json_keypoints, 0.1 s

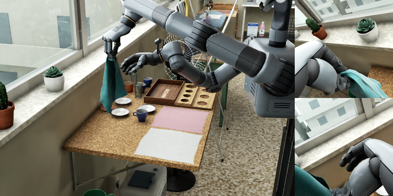R 639 -151 296, 69 50 -52, 60 -80 2, 46, tips 17 15 123, 26 78 125, 6 79 124, -15 79 121. L 689 -51 389, 6 -7 -100, -79 -61 0, 0, tips 16 -40 124, 24 -50 125, 6 -45 123, -13 -48 121. Base. Camera 448 1346 794, 6 -92 -39, -100 -7 0
{"right": {"points": [556.1, -211.7, 358.6, 618.8, -124.8, 295.2, 658.5, -178.1, 296.2], "thumb": [16.8, 15.3, 123.5], "index": [26.4, 77.9, 124.8], "middle": [5.6, 78.6, 124.4], "ring": [-15.4, 78.9, 121.3]}, "left": {"points": [682.3, -42.3, 508.8, 681.5, -57.0, 389.3, 697.4, -44.8, 389.3], "thumb": [16.1, -39.7, 124.0], "index": [23.7, -49.5, 124.6], "middle": [5.6, -44.6, 123.2], "ring": [-12.6, -48.0, 121.3]}, "base": [0.0, 0.0, 0.000]}

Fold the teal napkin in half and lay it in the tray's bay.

{"right": {"points": [553.3, -198.7, 361.5, 624.2, -115.2, 302.1, 659.7, -171.8, 302.5], "thumb": [16.4, 15.3, 124.0], "index": [26.9, 78.1, 124.8], "middle": [5.6, 79.2, 124.4], "ring": [-15.9, 78.5, 121.3]}, "left": {"points": [684.2, -44.9, 509.7, 684.8, -59.5, 390.2, 699.4, -45.9, 390.3], "thumb": [21.9, -74.7, 106.0], "index": [21.7, -28.5, 114.6], "middle": [5.6, -36.8, 118.6], "ring": [-12.2, -48.0, 121.3]}}
